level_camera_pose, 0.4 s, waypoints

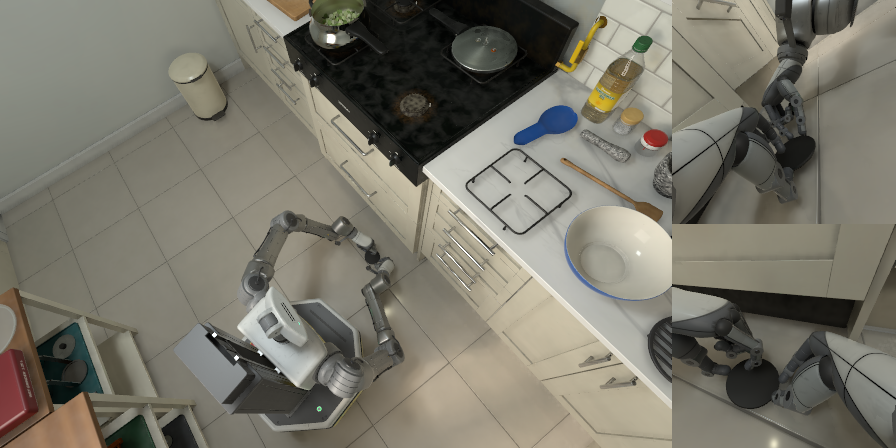R -25 1959 718, -40 82 40, 76 5 65, 5, tips 16 36 135, 17 66 135, 6 47 80, -11 43 71. L -72 1948 776, 21 97 -12, -86 24 45, 13, tips 16 -30 122, 18 -71 124, 7 -47 80, -11 -44 72. Base. Camera 1975, -12 89 44, 99 13 0
R494990430460582540576505565005t500500500i500500500m500500500r500500500 L482987444521597488414524545013t500500500i500500500m500500500r500500500 B500500500

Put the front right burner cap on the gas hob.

R493991430460582541576505565009t500499499i499505501m500500501 L483983443522597488414525545000t501495499r500499500
